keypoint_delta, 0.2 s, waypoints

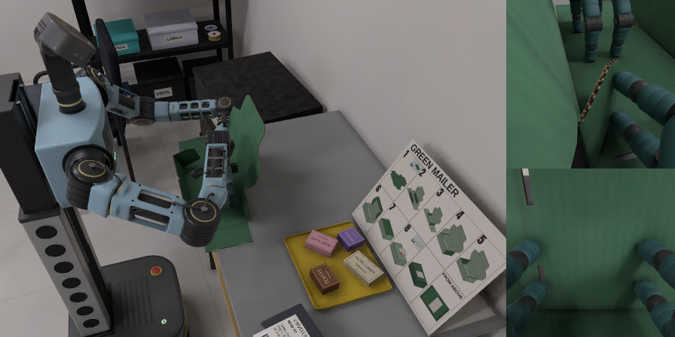R -116 1019 1023, 0 100 1, -28 -1 96, 72, tips 19 -44 131, 19 44 131, -19 45 131, -19 -45 131. L -113 996 1181, 2 31 -95, -100 0 -2, 32, tips 19 23 131, 19 -25 132, -19 -23 131, -19 24 131. Base. Camera 1815, -1 66 75, 100 2 0

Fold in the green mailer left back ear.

R499508500504499495501500503t500500500i500501500m500500500r500499500 L507500501469501506493501496t500505500i500491499m500495500r500505500 B500500500
